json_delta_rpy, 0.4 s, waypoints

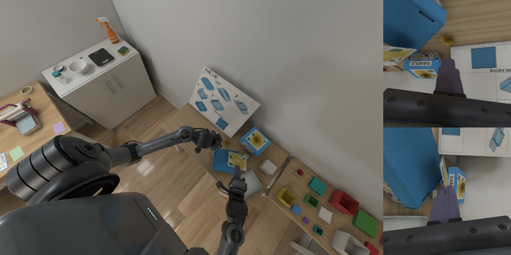R 429 -78 133, 81 41 -42, 38 19 91, 0. L 473 88 149, 52 -21 -83, 41 91 3, 0. Base. Camera 202 42 857, 28 28 -92, 71 -71 0

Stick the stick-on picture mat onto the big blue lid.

{"right": {"position": {"x": -22.2, "y": 42.0, "z": -2.0}, "rotation": {"roll": -0.1, "pitch": 0.0, "yaw": 8.6}}, "left": {"position": {"x": 0.0, "y": 0.1, "z": 0.4}, "rotation": {"roll": -0.2, "pitch": 0.2, "yaw": 0.3}}, "base": {"forward": 0.0, "left": -0.5, "turn_left": 0.0}}
